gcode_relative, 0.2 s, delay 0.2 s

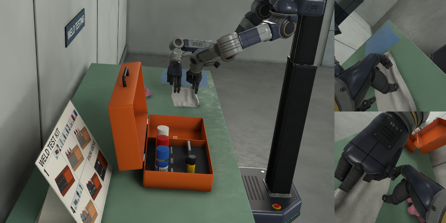R 523 6 47, 0 0 -100, 0 100 0, 56, tips 15 11 125, 24 82 125, 6 82 125, -10 40 66, -21 39 60. L 421 2 47, 0 0 -100, 0 100 0, 56, tips 15 -11 124, 24 -82 125, 7 -82 125, -10 -40 66, -22 -39 59. Base. Camera 636 2134 837, -3 -92 -40, -100 0 7

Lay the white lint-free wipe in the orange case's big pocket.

T1 G91 G1 X-0.4 Y-0.4 Z-3.8 A0.0 B0.0 C0.0 S56.5
T2 G91 G1 X0.0 Y-0.1 Z-4.1
